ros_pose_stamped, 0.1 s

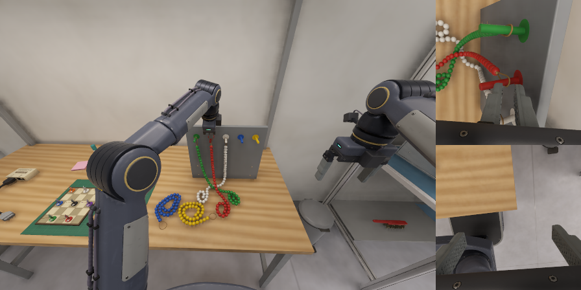R 363 -330 354, 0 0 -100, 0 -100 0, 110. L 609 67 328, 39 1 -92, 92 2 39, 14. Base. Camera 60 4 672, 81 5 -59, 6 -100 0
right_pose: {position: {x: 0.3632, y: -0.3304, z: 0.3536}, orientation: {x: -1.000, y: 0.000, z: 0.001, w: 0.000}}
right_gripper: {position: 0.1100}
left_pose: {position: {x: 0.6093, y: 0.0675, z: 0.3283}, orientation: {x: 0.686, y: 0.701, z: 0.142, w: 0.137}}
left_gripper: {position: 0.0144}
base: {forward: 0.0000, left: 0.0000, turn_left: 0.000}

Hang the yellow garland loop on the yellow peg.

right_pose: {position: {x: 0.3668, y: -0.3126, z: 0.3474}, orientation: {x: -1.000, y: -0.013, z: 0.002, w: 0.001}}
right_gripper: {position: 0.0700}
left_pose: {position: {x: 0.5898, y: 0.0699, z: 0.3363}, orientation: {x: 0.686, y: 0.701, z: 0.142, w: 0.137}}
base: {forward: 0.0001, left: 0.0001, turn_left: 0.000}
